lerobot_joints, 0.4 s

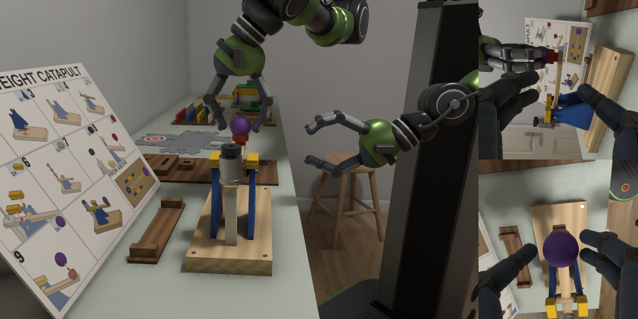R joints -21 -2 104 -35 -82 -120, 479 -133 925, 0 0 -100, -76 65 0, 46, tips 0 -32 145, 12 31 146, -12 31 147. L joints -44 -26 93 -9 -19 11, 374 -41 887, 76 -64 -4, -3 2 -100, 42, tips 0 30 145, 12 -29 146, -12 -29 146. Torso joints 746. Base. Camera 868 399 1069, -56 -77 -31, -81 59 0
{"right_j1.pos": -21.2, "right_j2.pos": -1.7, "right_j3.pos": 104.1, "right_j4.pos": -34.6, "right_j5.pos": -82.3, "right_j6.pos": -119.8, "right_grip.pos": 37, "right_thumb_x.pos": 0.0, "right_thumb_y.pos": -31.9, "right_thumb_z.pos": 144.9, "right_index_x.pos": 11.5, "right_index_y.pos": 31.3, "right_index_z.pos": 146.4, "right_middle_x.pos": -11.5, "right_middle_y.pos": 31.1, "right_middle_z.pos": 146.5, "left_j1.pos": -43.9, "left_j2.pos": -25.6, "left_j3.pos": 92.7, "left_j4.pos": -8.8, "left_j5.pos": -19.4, "left_j6.pos": 10.7, "left_grip.pos": 33, "left_thumb_x.pos": 0.0, "left_thumb_y.pos": 30.0, "left_thumb_z.pos": 145.5, "left_index_x.pos": 11.5, "left_index_y.pos": -29.2, "left_index_z.pos": 146.0, "left_middle_x.pos": -11.5, "left_middle_y.pos": -28.6, "left_middle_z.pos": 146.2, "t1.pos": 746.2, "forward.pos": 0.0, "left.pos": 0.0, "turn_left.pos": 0.0}

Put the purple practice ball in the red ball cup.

{"right_j1.pos": -20.1, "right_j2.pos": -2.3, "right_j3.pos": 114.6, "right_j4.pos": -33.9, "right_j5.pos": -89.9, "right_j6.pos": -126.3, "right_grip.pos": 37, "right_thumb_x.pos": 0.0, "right_thumb_y.pos": -32.3, "right_thumb_z.pos": 144.9, "right_index_x.pos": 11.5, "right_index_y.pos": 31.6, "right_index_z.pos": 146.3, "right_middle_x.pos": -11.5, "right_middle_y.pos": 31.0, "right_middle_z.pos": 146.5, "left_j1.pos": -43.9, "left_j2.pos": -25.6, "left_j3.pos": 92.7, "left_j4.pos": -8.8, "left_j5.pos": -19.4, "left_j6.pos": 10.7, "left_grip.pos": 33, "left_thumb_x.pos": 0.0, "left_thumb_y.pos": 30.3, "left_thumb_z.pos": 145.5, "left_index_x.pos": 11.5, "left_index_y.pos": -29.0, "left_index_z.pos": 146.0, "left_middle_x.pos": -11.5, "left_middle_y.pos": -28.7, "left_middle_z.pos": 146.1, "t1.pos": 746.2, "forward.pos": -0.1, "left.pos": -0.1, "turn_left.pos": 0.0}
